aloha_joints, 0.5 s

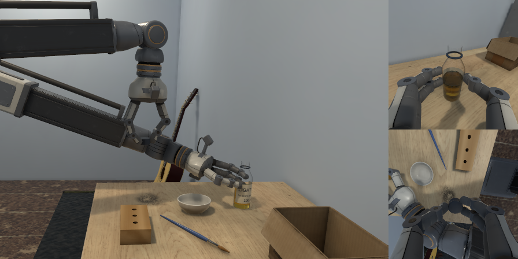R joints -22 97 204 0 -97 -169, 626 58 177, 0 0 -100, -98 -18 0, 20, tips 0 -17 144, 12 21 146, -12 21 146. L joints 0 71 235 92 -31 -11, 869 43 67, 81 -52 -26, -53 -85 1, 34, tips 0 26 145, 12 -27 146, -12 -25 146. Torso joints 615. Camera 562 -820 350, 20 97 -17, 98 -19 6
[-0.001, 1.240, 0.235, 1.608, -0.544, -0.195, 0.27, 0.000, 0.026, 0.145, 0.012, -0.027, 0.146, -0.012, -0.025, 0.146, -0.376, 1.697, 0.204, 0.003, -1.699, -2.950, 0.16, 0.000, -0.017, 0.144, 0.012, 0.021, 0.146, -0.012, 0.021, 0.146, 0.615]

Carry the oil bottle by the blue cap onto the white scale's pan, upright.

[0.080, 1.259, 0.200, 1.545, -0.668, -0.170, 0.16, 0.000, 0.005, 0.138, 0.012, -0.011, 0.142, -0.012, -0.008, 0.141, -0.376, 1.697, 0.204, 0.003, -1.699, -2.950, 0.04, 0.000, -0.012, 0.142, 0.012, 0.017, 0.146, -0.012, 0.017, 0.146, 0.615]
